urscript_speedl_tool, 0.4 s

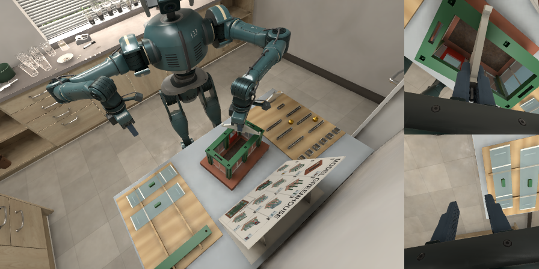R -352 548 442, 0 100 0, 61 0 -79, 40. L 78 629 471, 0 100 1, -38 1 -92, 7. Base. Camera 1641, -11 81 58, 99 13 0

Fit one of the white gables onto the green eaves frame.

speedl(in_tool([0.000, 0.000, 0.000, 0.00, 0.00, 0.00]), a=5) # right
rq_move(163) # right
speedl(in_tool([-0.086, 0.233, -0.011, -0.01, 0.00, 0.65]), a=5) # left
rq_move(254) # left
set_base([0.000, 0.000, 0.000])
